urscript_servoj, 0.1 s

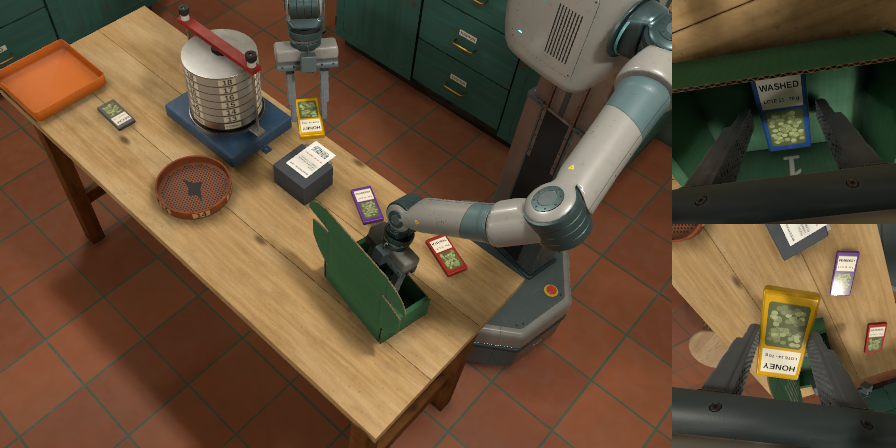R joints 105 45 -106 104 100 -69 -6, 625 -204 359, 11 21 -97, -89 45 0, 55. L joints 77 20 -118 87 60 -55 83, 640 96 29, 24 0 -97, 1 100 0, 72. Torso joints 861. Base. Camera 1237 699 1420, -36 -47 -80, -81 59 2
servoj([1.8246, 0.7816, -1.8429, 1.8166, 1.7456, -1.2083, -0.1064]) # right
rq_move(145) # right
servoj([1.3400, 0.3458, -2.0619, 1.5179, 1.0559, -0.9539, 1.4495]) # left
rq_move(112) # left
set_torso([0.861])
set_base([0.000, 0.000, 0.0000])

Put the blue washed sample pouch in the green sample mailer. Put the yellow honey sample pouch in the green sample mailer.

servoj([1.7795, 0.6402, -1.8956, 1.8301, 1.6265, -1.1288, 0.2862]) # right
rq_move(149) # right
servoj([1.4394, 0.3773, -2.0561, 1.6288, 1.1132, -1.0059, 1.4509]) # left
set_base([0.000, 0.000, -0.0005])
